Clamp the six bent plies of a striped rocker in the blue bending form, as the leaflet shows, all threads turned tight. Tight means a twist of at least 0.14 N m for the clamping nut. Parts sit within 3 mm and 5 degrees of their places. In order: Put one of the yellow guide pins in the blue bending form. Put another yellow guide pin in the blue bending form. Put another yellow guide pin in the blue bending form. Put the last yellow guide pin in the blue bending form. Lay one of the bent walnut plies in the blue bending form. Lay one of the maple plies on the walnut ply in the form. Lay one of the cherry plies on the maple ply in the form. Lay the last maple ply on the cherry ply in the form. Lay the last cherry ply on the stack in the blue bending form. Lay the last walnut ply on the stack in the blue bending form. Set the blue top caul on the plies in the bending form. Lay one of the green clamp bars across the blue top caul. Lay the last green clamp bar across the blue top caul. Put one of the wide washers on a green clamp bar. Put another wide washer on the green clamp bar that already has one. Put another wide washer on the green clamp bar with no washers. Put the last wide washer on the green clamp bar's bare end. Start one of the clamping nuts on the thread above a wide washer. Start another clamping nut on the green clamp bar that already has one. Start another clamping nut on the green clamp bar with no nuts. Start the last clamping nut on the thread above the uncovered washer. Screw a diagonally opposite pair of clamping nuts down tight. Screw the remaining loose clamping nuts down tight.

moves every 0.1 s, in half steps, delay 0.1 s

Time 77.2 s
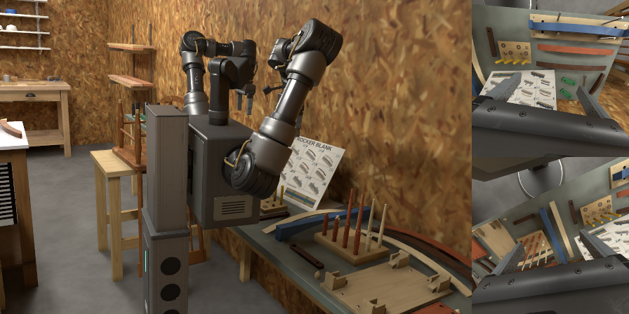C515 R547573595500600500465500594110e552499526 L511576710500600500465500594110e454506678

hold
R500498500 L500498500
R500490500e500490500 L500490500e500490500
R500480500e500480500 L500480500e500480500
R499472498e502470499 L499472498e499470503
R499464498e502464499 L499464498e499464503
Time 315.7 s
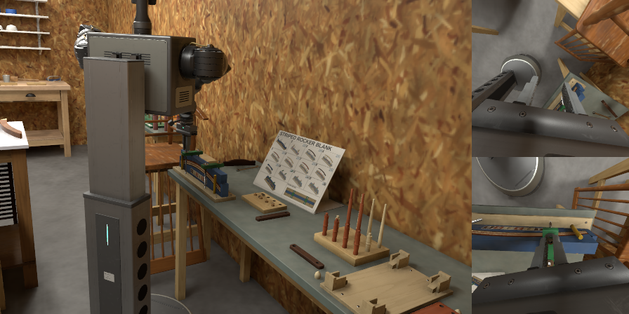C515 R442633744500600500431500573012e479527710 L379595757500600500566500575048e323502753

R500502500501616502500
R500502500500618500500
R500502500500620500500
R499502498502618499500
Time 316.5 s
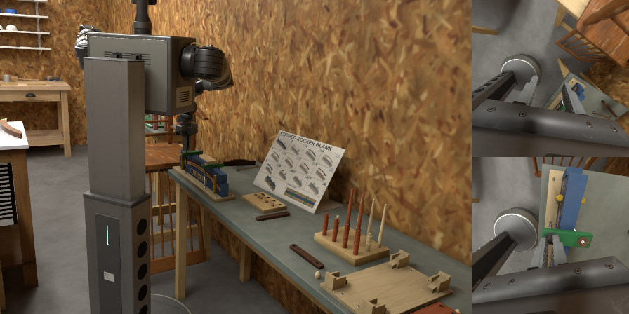C515 R442633743500600500579500561012e484541707 L379595757500600500566500575048e323502753

R497502499500620500500e499512496
R498502501500618500500e497498499
R498502501500620500500
R498502501500618500500e501506497
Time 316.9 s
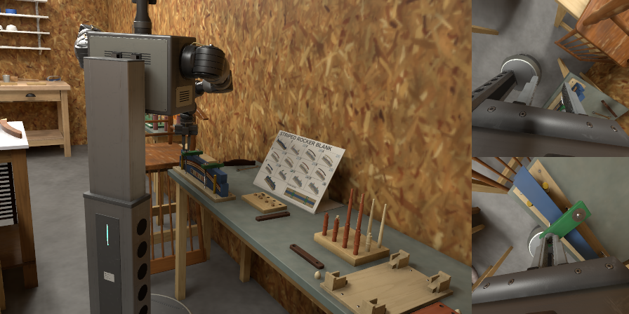C515 R442633743500600499598500479012e484543707 L379595757500600500566500575048e323502753

R498502501500618500500e500498500
R498502501500618500500e498498501
R498502501500616500500e496502501
R498502501500616500500e496498501
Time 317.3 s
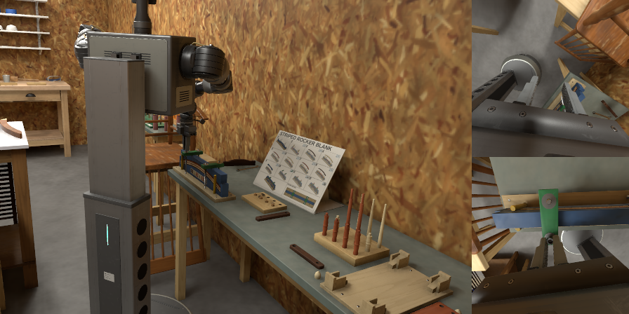C515 R442633743500600500548500412012e484542707 L379595757500600500566500575048e323502753

R498502501500616500500e496498501
R498502501500618500500
R500502500500618500500e496506501
R500502500500616500500e498500501
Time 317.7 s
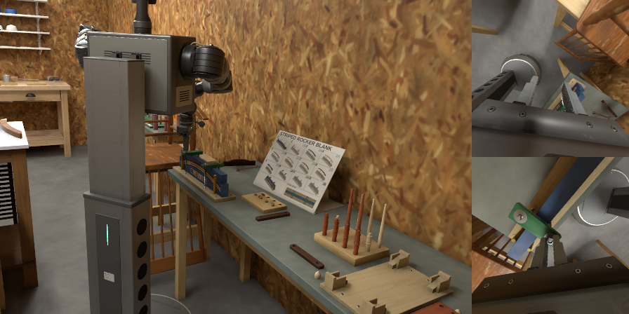C515 R442633744500600500466500406012e484543706 L379595757500600500566500575048e323502753

R500500500500618500500e498500501
R500500500500618500500e498500501
R500500500500618500500e498498501
R500500500500610500500e498500501
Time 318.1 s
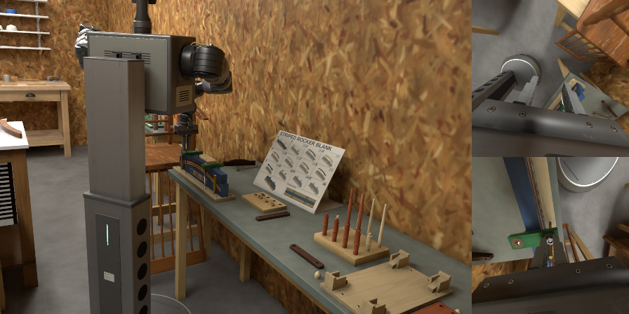C515 R442633744500600500407500464012e484543707 L379595757500600500566500575048e323502753

R500498500500570500500
R500496500500526500500
hold
hold
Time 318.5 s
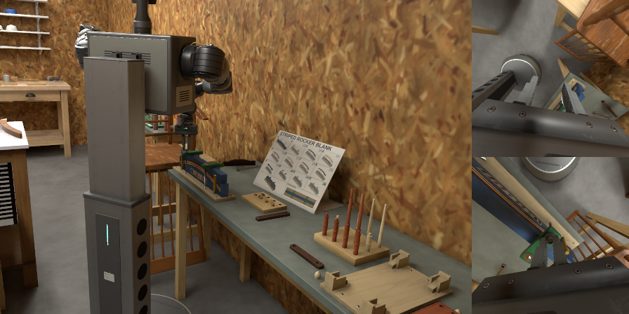C515 R442633744500600500400500505012e484543706 L379595758500600500566500575048e323502753

R500496500500500500521
hold
hold
hold
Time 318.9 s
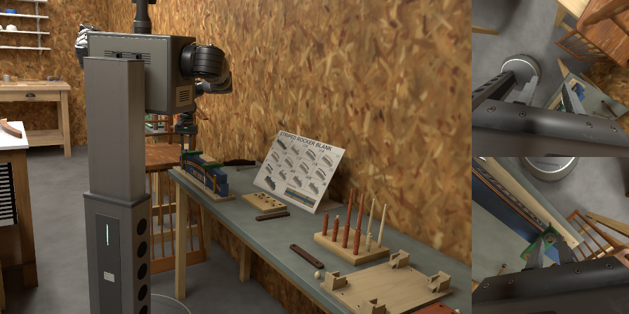C515 R442633744500600500400500505033e484543707 L379595757500600500566500575048e323502753

R500496500
R500476500
R505454496500494500500e516456508
R524458484500470500500e541446505
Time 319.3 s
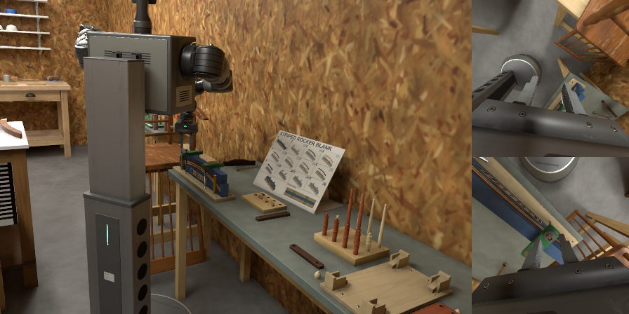C515 R442628744500600500400500503033e485539707 L379595758500600500566500575048e323502753

R546474469500444500500e561444501
R567490453498420501500e581454491
R582498445498402501500e590462483
R586502441500396500500e589472479
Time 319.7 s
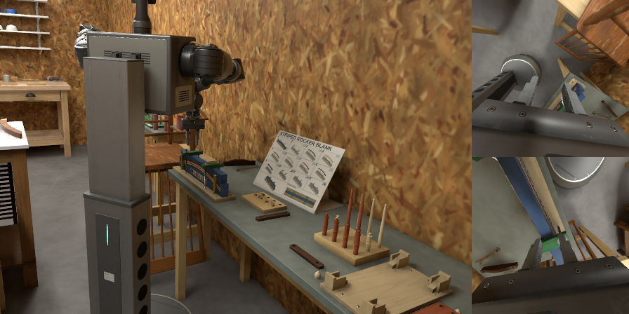C515 R454624735500600500413500451033e501529706 L379595757500600500566500575048e323502753

R586502440500394500500e588480473
R583500443500394500500
R584502442498392501500
R584502442499392498500
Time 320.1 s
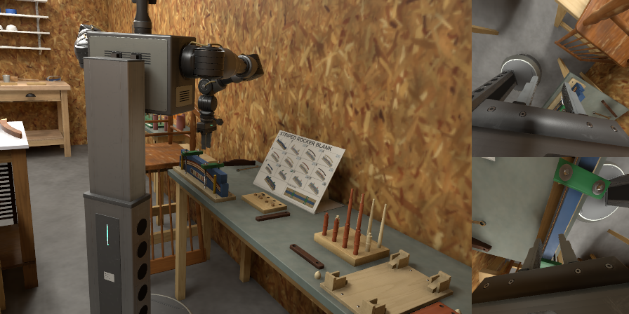C515 R472625723500600500472500404033e519524699 L379595757500600500566500575048e323502753

R584502442499394498500e570470461 Le500498500
R584504442500392500500e567470458
R584506442498394501500e575490446 Le500498500
R584512442500394500500e578508436 Le500496500
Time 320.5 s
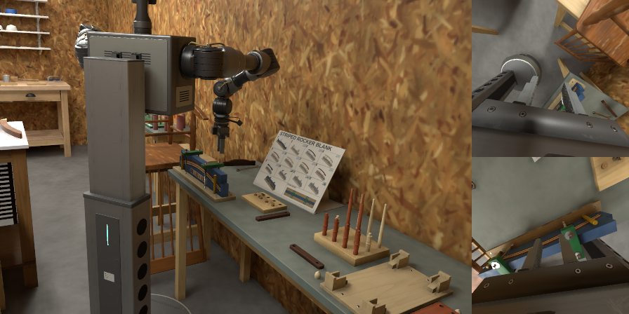C515 R490626711500600500548500412033e535519689 L379595757500600500566500575048e323502753

R584518442500394500500e576516431 Le500496500
R586528441500392500500e575532420
R584536442500392500500e567536419
R584546442499392498500e555522428
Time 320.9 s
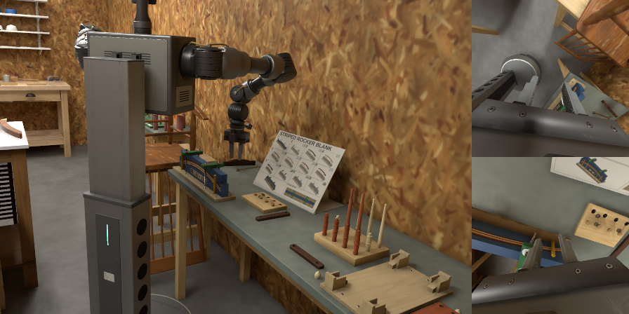C515 R508631699499600500596501471033e550525673 L379595757500600500566500575048e323502753

R584552442499392498500
R584556442500392500500
R583556443500394500500
R580556446502398499500e534534424
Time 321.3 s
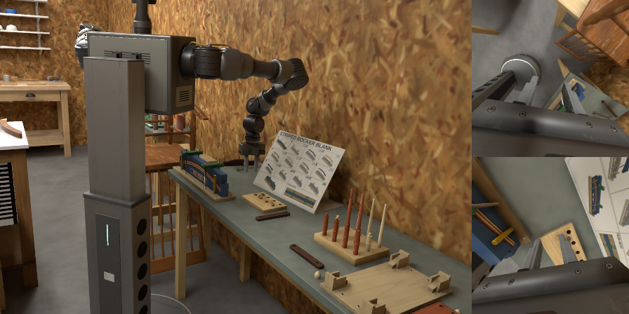C515 R526643687500600499589500547033e559529659 L379595757500600500566500575048e323501753

R571558452500410500500e531550416
R549556465500438500500e517556435
R525550481500466500500e503550464
R509530494
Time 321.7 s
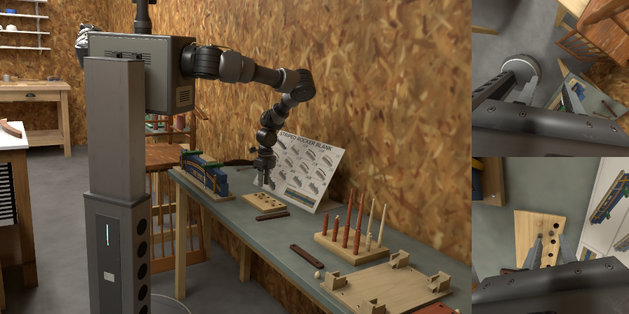C515 R537654679500600500558500582033e563539646 L379594757500600500566500575048e323501753

R501512502
hold
hold
hold
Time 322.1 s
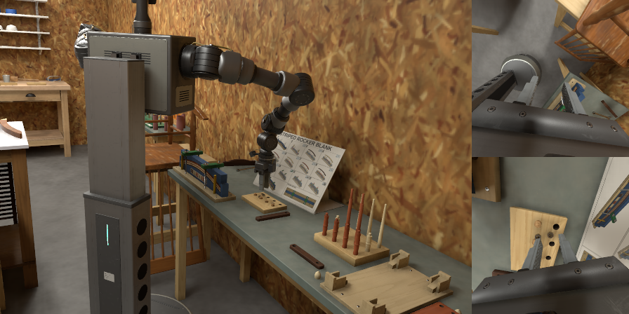C515 R537656679500600500557500582033e563540646 L379595757500600500566500575048e323501753

R501518497502498499487e498516494
R502536499e494536490
R501538497
R500528500
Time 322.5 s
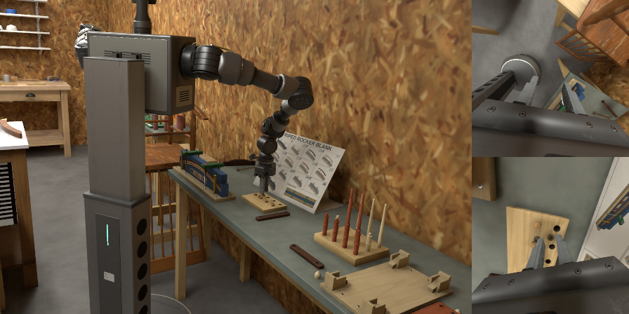C515 R537662679500600500556500583020e562546645 L379595757500600500566500575048e324501753

R500516500
hold
hold
hold
R500498500500500500480
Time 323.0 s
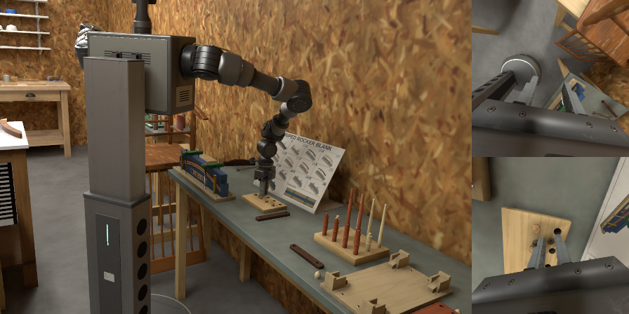C515 R537664679500600500556499583020e561547645 L379595757500600500566500575048e323501753

hold
R500500500
hold
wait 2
R500484500
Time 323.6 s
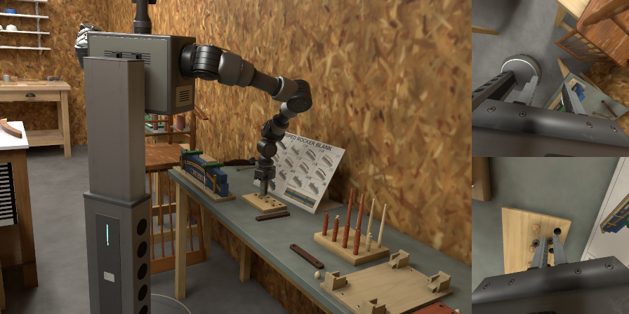C515 R537664679500600500556499583012e561547645 L379595757500600500566500575048e323501753

R500454500
R491434510501498502500
R475432523500494500500
R453440543498486501500
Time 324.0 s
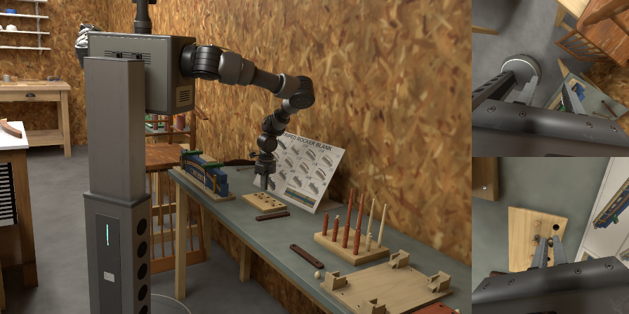C515 R536654680500600501555499583012e563540645 L379595757500600500566500575048e324501753

R429452565498480501500
R412460581498474501500
R403466587499472498500e444488611
R402468589500472500500e435486611
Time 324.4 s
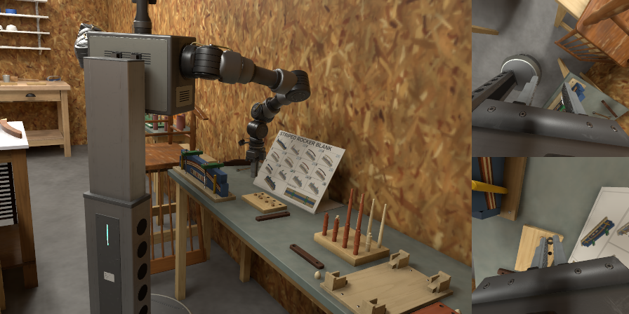C515 R521644694500600500542500591012e555537663 L379595757500600500566500575048e324501753

R402468589500472500500
R405468586500472500500
R405468586500472500500
R403468587500472500500
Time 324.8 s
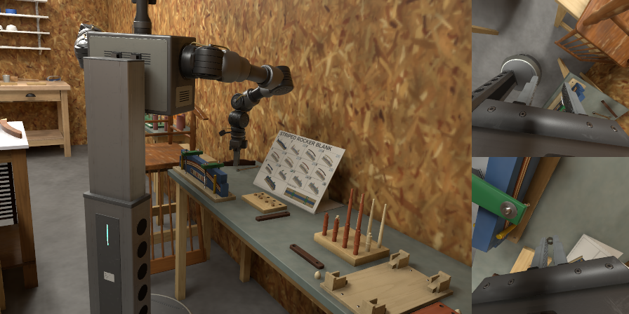C515 R500637713500600500522500598012e539534684 L379595757500600500566500575048e324501753

R404468588500472500500
R402468589502472499500
R403468587502472499500
R403470587500472500500
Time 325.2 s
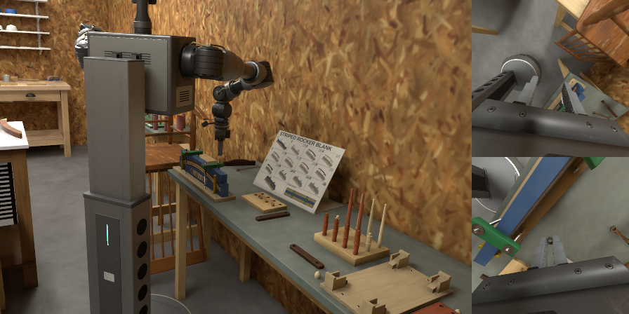C515 R480631731500600500502500600012e518531699 L379595758500600500566500575048e324501753

R402474589500472500500
R413482578502474499500
R430492563503480501500
R454498542501486502500
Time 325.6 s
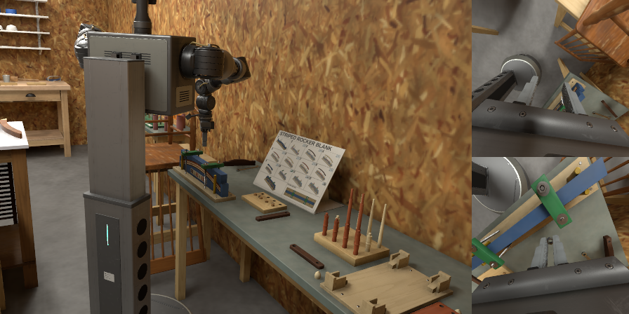C515 R461626748500600500482500598012e494529708 L379595758500600500566500575048e324501753

R481500518
R498500505
hold
R502500499
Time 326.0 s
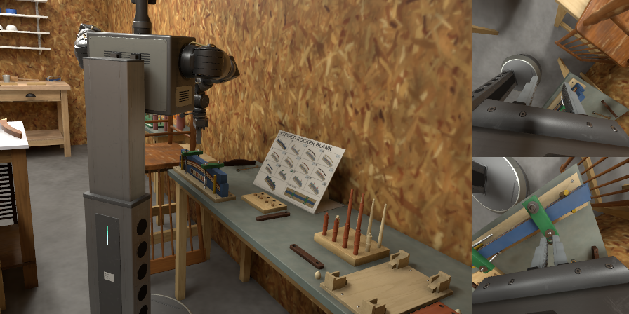C515 R456626752500600500478500598012e489529708 L379595757500600500566500575048e324501753

R502502499500498500500
R502510499500484500500
R501518497501468497500
R501522497502460499500
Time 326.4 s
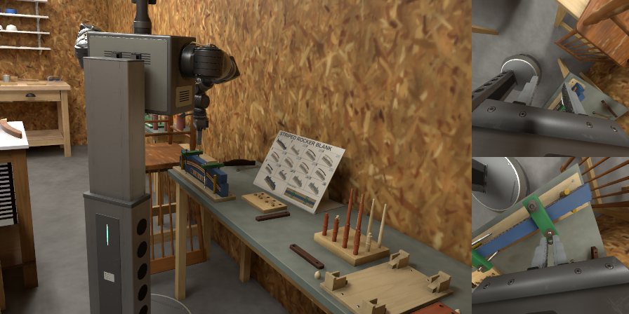C515 R457627752500600500470500596012e488530708 L379595757500600500566500575048e323501753

R501522497500460500500
R502514499500474500500
R500506500
hold
